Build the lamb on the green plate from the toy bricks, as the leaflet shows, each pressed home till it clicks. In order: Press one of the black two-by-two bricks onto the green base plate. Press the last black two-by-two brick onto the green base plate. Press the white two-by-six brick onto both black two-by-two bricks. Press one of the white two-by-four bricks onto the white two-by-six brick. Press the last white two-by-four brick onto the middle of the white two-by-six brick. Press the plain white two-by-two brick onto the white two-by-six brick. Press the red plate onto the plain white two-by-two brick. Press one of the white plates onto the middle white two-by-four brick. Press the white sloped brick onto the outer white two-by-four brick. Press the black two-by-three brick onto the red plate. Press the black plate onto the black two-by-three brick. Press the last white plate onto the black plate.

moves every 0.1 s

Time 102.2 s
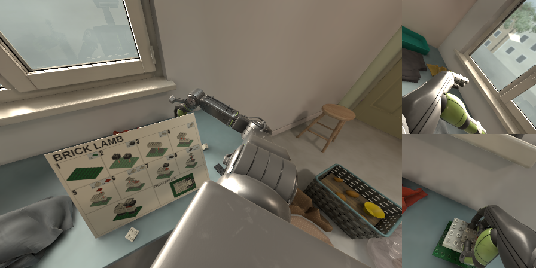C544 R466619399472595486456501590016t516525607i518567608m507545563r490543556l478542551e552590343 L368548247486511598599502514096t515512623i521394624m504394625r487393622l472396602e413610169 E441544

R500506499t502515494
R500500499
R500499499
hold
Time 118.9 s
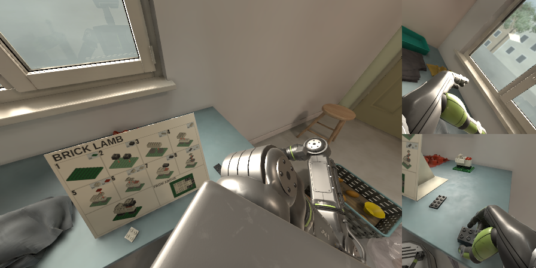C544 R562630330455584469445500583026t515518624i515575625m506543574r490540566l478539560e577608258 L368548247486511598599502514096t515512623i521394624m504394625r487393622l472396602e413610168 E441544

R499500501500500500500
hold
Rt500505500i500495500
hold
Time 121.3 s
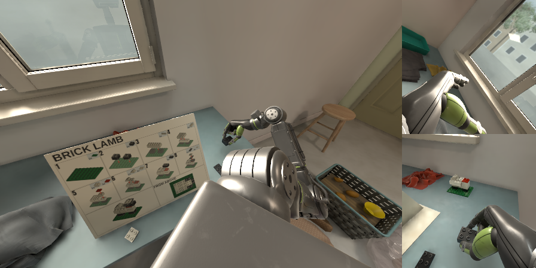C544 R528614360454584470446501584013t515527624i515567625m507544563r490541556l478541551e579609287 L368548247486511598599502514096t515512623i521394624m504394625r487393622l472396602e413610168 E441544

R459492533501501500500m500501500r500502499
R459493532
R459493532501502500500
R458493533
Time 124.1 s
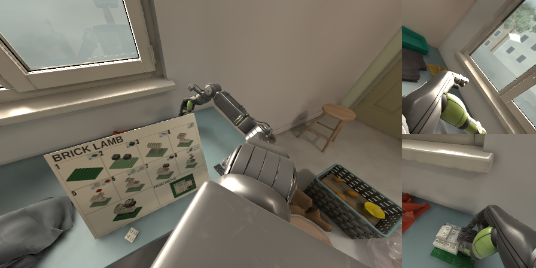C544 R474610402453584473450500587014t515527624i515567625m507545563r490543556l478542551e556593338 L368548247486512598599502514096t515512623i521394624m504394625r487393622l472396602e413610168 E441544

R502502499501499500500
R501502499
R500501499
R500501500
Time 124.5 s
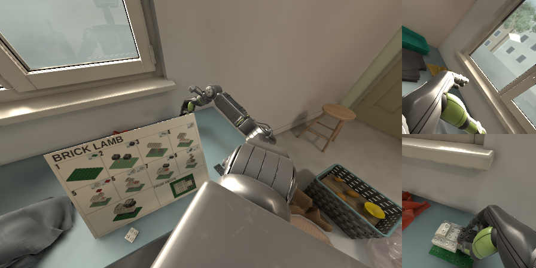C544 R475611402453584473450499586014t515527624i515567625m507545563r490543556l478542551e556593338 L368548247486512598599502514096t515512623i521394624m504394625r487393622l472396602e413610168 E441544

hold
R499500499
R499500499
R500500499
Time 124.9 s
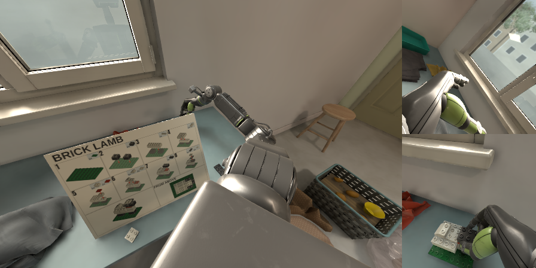C544 R474612402453584473450499586014t516527624i515567625m507545563r490543556l478542551e556594338 L368548247486512598599502514096t515512623i521394624m504394625r487393622l472396602e413610168 E441544

hold
R500500499
hold
hold
R500503499
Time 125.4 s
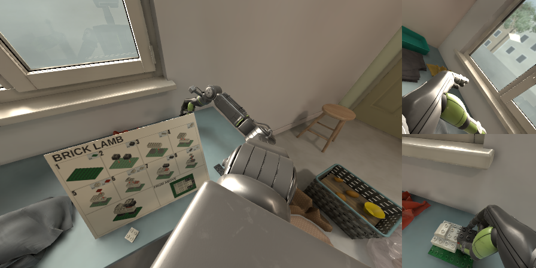C544 R475612403453584473450499586014t516527624i515567625m507545563r490543556l478542551e556594338 L368548247486512598599502514096t515512623i521394624m504394625r487393622l472396602e413610168 E441544

R500506499
R500510499
R500513499t502534485
R499512499
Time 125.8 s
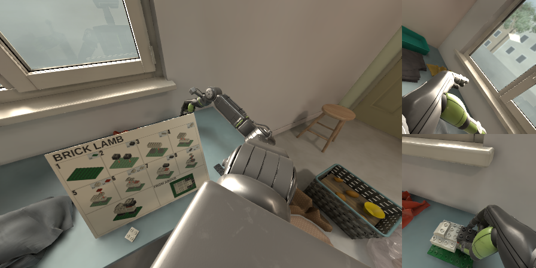C544 R474613403452584474450498586014t517527624i516567625m507545563r490543556l478542551e555595338 L368548247486511598599502514096t515512623i521394624m504394625r487393622l472396602e413610169 E441544

hold
R500505499
R500499499
R499498499
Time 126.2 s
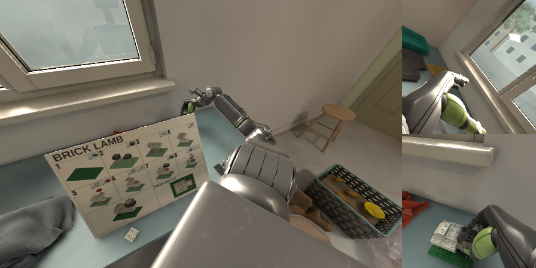C544 R475613403453584474450499586014t516527624i515567625m507545563r490543556l478542551e556594337 L368548247486512598599502514096t515512623i521394624m504394625r487393622l472396602e413610168 E441544

hold
R500499498
hold
hold
Rt502534486i505468488
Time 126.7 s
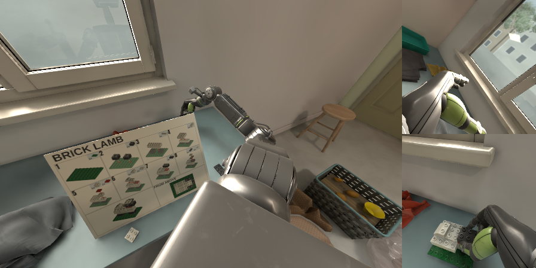C544 R475613402453584474450499586014t516527624i515567625m507545563r490543556l478542551e556594337 L368548247486512598599502514096t515512623i521394624m504394625r487393622l472396602e413610168 E441544

Rt500521494i504476492m500500501
Rt499504501i500500501m500499504r500499502
Rt500482503i499521502m500499506r500498504l501499502
Rt499466500i499534499m500500506r500498507l501497503
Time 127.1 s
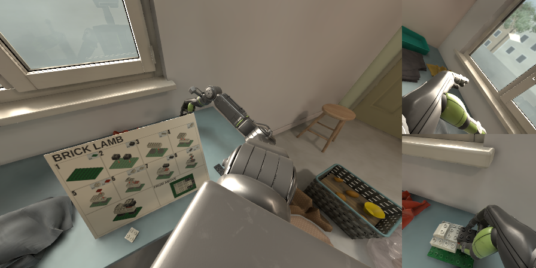C544 R475613402453584473450499586019t515524626i516572627m507544566r490542558l478541552e556594337 L368548247486511598599502514096t515512623i521394624m504394625r487393622l472396602e413610168 E441544

Rt500467498i499533496m500500506r500498508l500499504
Rt501479497i500519496m500500505r500499505l500499503
Rt501489498m500499504
Rr500500502l500500502
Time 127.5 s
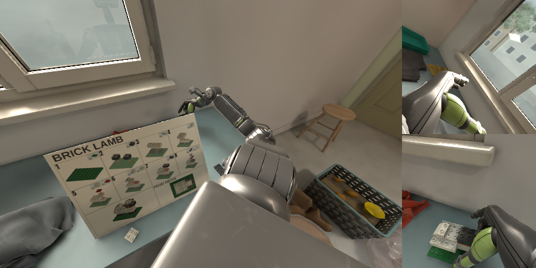C544 R475613402453584473450499586070t515490624i515606624m507544573r490540565l478539556e556594337 L368548247486512598599502514096t515512623i521394624m504394625r487393622l472396602e413610168 E441544

hold
R500495499t500513501i500491502r500500501l501500503
R501487498t500516501i500488502
R503481492501501500500t500514499i500487501
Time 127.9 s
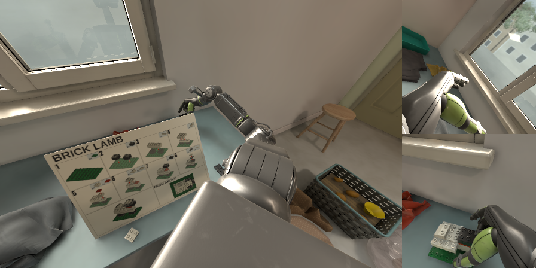C544 R475611402453584473450499586056t516499625i515597626m507543574r490540566l479539559e556593338 L368548247486512598599502514096t515512623i521394624m504394625r487393622l472396602e413610168 E441544

R510484479t500509493i500489494l500500501
R516491470501497499500t500511486i500489489
R516498470501491498500t500510485i500488483
R515503473502486496500t500507493i500494494
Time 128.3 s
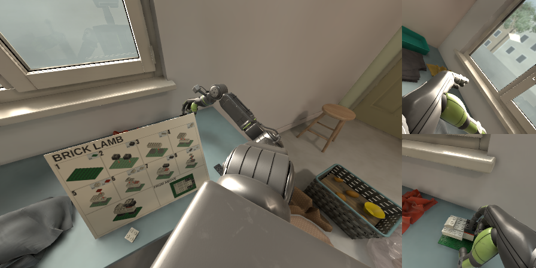C544 R480607392455585473446498584033t516514612i515581614m507543574r490540566l479539560e562596332 L368548247486511598599502514096t515512623i521394624m504394625r487393622l472396602e413610168 E441544

R515506474503483495500t500508497i501492498m500500498r500500498l500500498
R516506474504483496500t500501499i500501500m499500500r500500499l500500499
R517507472504483496500t500507498i501492496m500500498r500500498l500500499
R518508471504482496500t501513496i502486493m500500497r500500497l500500498
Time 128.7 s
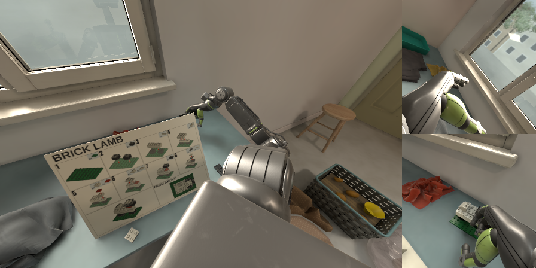C544 R488611380469590468426498568025t516519609i516575611m506543573r490540565l479539559e566598327 L368548247486512598599502514096t515512623i521394624m504394625r487393622l472396602e413610168 E441544

R519508470504482496500t500497499i500503497m500500501r500500501l500500501
R520508469504483496500t500494499i499507499
R521509468505483497500r500500502
R522509467505482497500t500497499r500500501
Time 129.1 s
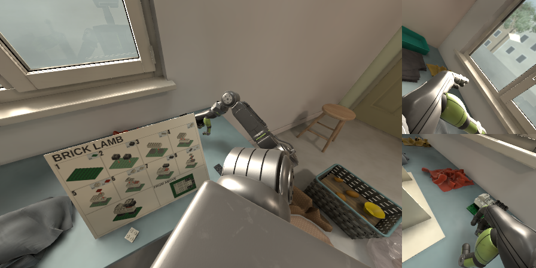C544 R497615367482593469411498546026t516518607i516576608m506543574r490540566l478539559e571601319 L368548247486511598599502514096t515512623i521394624m504394625r487393622l472396602e413610168 E441544

R521508467505482497500
R521507468505483498500
R521507469505483498500
R520507470505483498500
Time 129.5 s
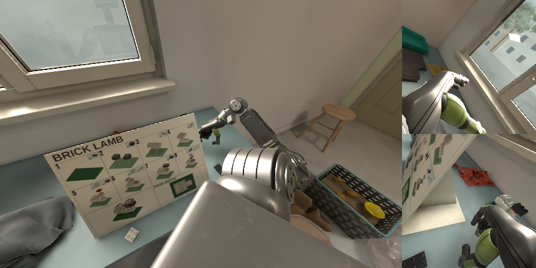C544 R507619354493596473402499522027t516518606i516576608m506543574r490540566l478539559e576603310 L368548247486511598599502514096t515512623i521394624m504394625r487393622l472396602e413610168 E441544

R519506471505483499500
R519506472506483499500
R517505474506483500500
R515503477505483500500
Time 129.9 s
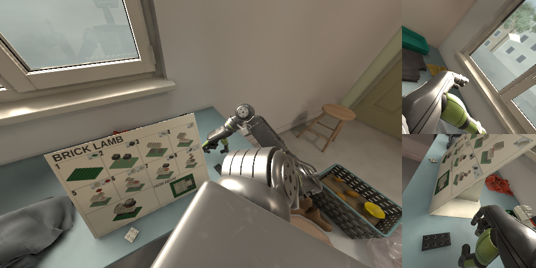C544 R516622342499598482400499496027t516518606i516576608m506543574r490540566l478539559e580604300 L368548247486511598599502514096t515512623i521394624m504394625r487393622l472396602e413610168 E441544

R514502479505482500500
R513502481505482501500
R511502483505483501500e508495489
R508501485505483501500e512489492
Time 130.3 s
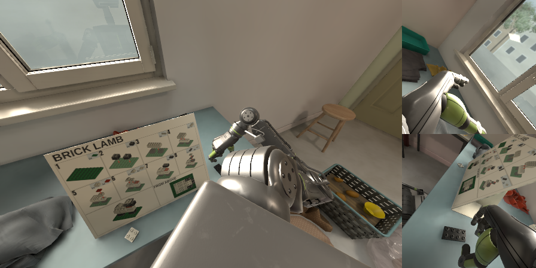C544 R522623334502599490405499470027t516518606i516576608m506543574r490540566l478539559e583602294 L368548247486511598599502514096t515512623i521394624m504394625r487393622l472396602e413610168 E441544

R506501488505483502500e512486495
R505501491505484503500e508490496
R504502493505485502500e503496498
R502502496504488502500
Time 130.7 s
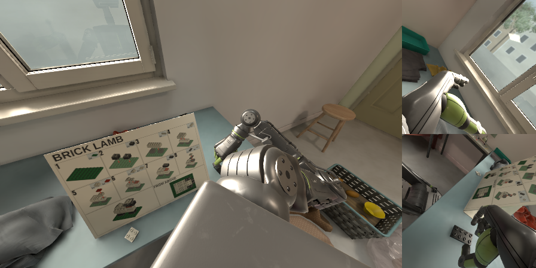C544 R524624330500600498415499447027t516518606i516576608m506543574r490540566l478539559e587598292 L368548247486511598599502514096t515512623i521394624m504394625r487393622l472396602e413610168 E441544

R500501498502494501500
R500500499500498500500
hold
R499499500
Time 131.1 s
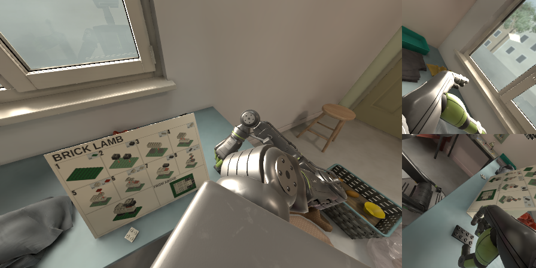C544 R525624329499600500418499442027t516518606i516576608m506543574r490540566l478539559e587598292 L368548247486511598599502514096t515512623i521394624m504394625r487393622l472396602e413610168 E441544

hold
hold
R498500501
hold
R499499501
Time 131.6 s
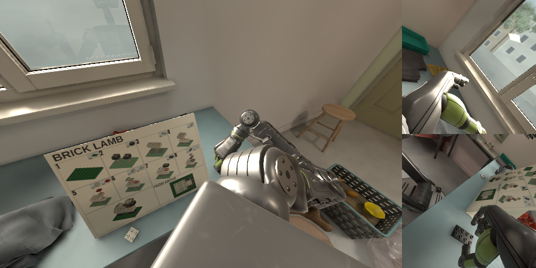C544 R524624330499600500418499442027t516518606i516576608m506543574r490540566l478539559e587598292 L368548247486511598599502514096t515512623i521394624m504394625r487393622l472396602e413610168 E441544

hold
hold
R494506499
R489513498
R490519499
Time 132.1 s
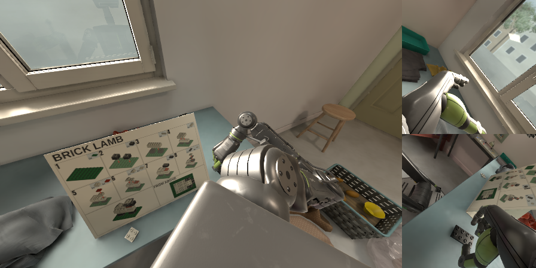C544 R522627329499600500418499442027t516518606i516576608m506543574r490540566l478539559e586599293 L368548247486511598599502514096t515512623i521394624m504394625r487393622l472396602e413610168 E441544

R495521500
R498519500
R499514499500500499500
hold
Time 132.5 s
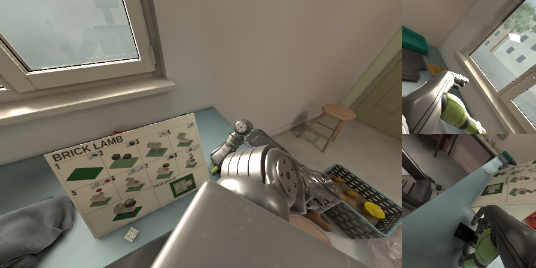C544 R521635329500600500418500442027t516518606i516576608m506543574r490540566l478539559e585601291 L368548247486511598599502514096t515512623i521394624m504394625r487393622l472396602e413610168 E441544

R499501500
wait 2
Rt501505500i501495500
hold
Ri501495500
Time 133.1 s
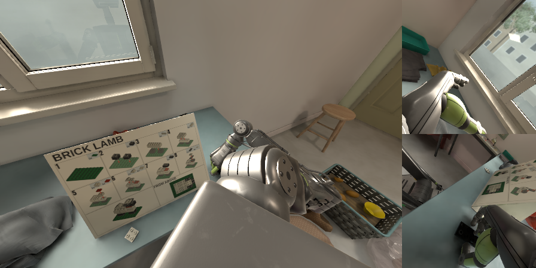C544 R521636329500600500418500442022t517521606i517573608m506543574r490540566l478539559e585601291 L368548247486511598599502514096t515512623i521394624m504394625r487393622l472396602e413610168 E441544

Rt500502500i500495500
Ri500495500
Rt500501500i500495500
Rt501503500i501495500
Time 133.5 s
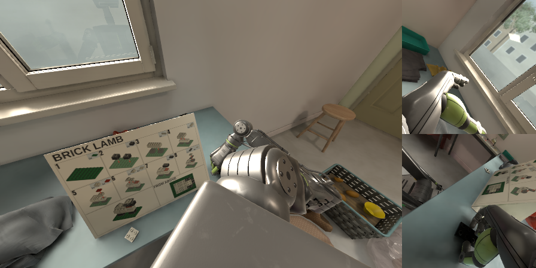C544 R521636329500600500418500442017t517523606i517567608m506543574r490540566l478539559e585601291 L368548247486511598599502514096t515512623i521394624m504394625r487393622l472396602e413610168 E441544

Rt501504500i500499500
Rt500501499i500498499
Rt500503499i501496498m500500498r500501498l501500498
R500499500i501496498m500500497r500500497
R500492503t500504499i501495498m500500497r500500497l501500497
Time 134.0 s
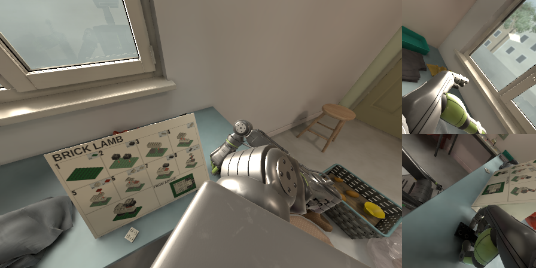C544 R521636329500600500418500442016t517524607i518567608m506543572r490540564l479539558e585601291 L368548247486511598599502514096t515512623i521394624m504394625r487393622l472396602e413610168 E441544

R501484508t500504498i501494498m500500497r500500497
R501480519t500505498i501493498m500500497r500500497l500500498
R502480530t500506497i501492497m500500497r500500497l500500498
R499483540
